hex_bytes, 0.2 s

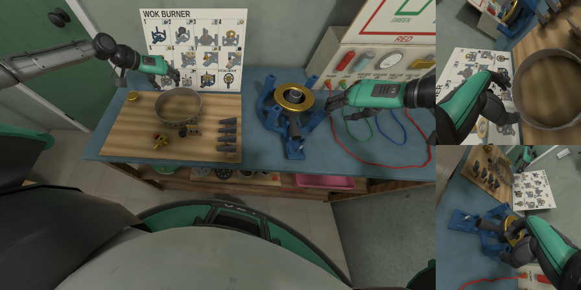R 354 349 284, 10 95 30, -88 -5 47, 34, tips 15 22 124, 23 70 125, 7 71 125, -10 40 66, -21 39 60. L -216 406 497, 2 96 29, -97 9 -22, 60, tips 15 -9 124, 23 -84 126, 7 -84 125, -10 -40 66, -21 -39 60. Base. Head 14 57. Camera 512, -2 88 47, 100 2 0

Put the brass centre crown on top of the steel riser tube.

800800800800800800A67800800800800800800800800800800800800800800800744A308617B382974D600800800800800800800800800800800800800800800800800800800800800
